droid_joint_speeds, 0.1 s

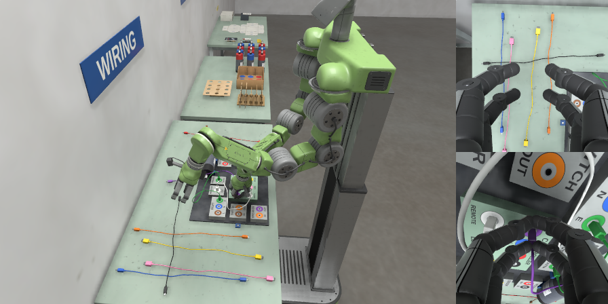R joints -51 -18 70 32 21 -112 66, 367 42 861, 12 -29 -95, 93 38 0, 0, tips 18 -3 145, 18 6 146, -18 8 146, -18 -8 146. L joints 20 -11 77 59 53 -127 119, 566 336 1123, 41 0 -91, 0 -100 0, 29, tips 18 23 147, 18 -23 147, -18 -23 147, -18 23 147. Torso joints 822. Base. Camera 325 1163 1925, 7 -80 -59, -100 -8 0

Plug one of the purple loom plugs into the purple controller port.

[-0.01, -0.02, 0.03, 0.01, 0.01, -0.02, 0.02, 1.00, 0.000, -0.133, 0.056, 0.000, 0.180, 0.090, 0.000, 0.175, 0.095, 0.000, -0.175, 0.095, 0.01, -0.02, 0.01, 0.02, 0.01, -0.01, 0.00, 0.77, 0.000, 0.000, 0.000, 0.000, 0.000, 0.000, 0.000, 0.000, 0.000, 0.000, 0.000, 0.000, 0.001, 0.000, 0.000, 0.00]
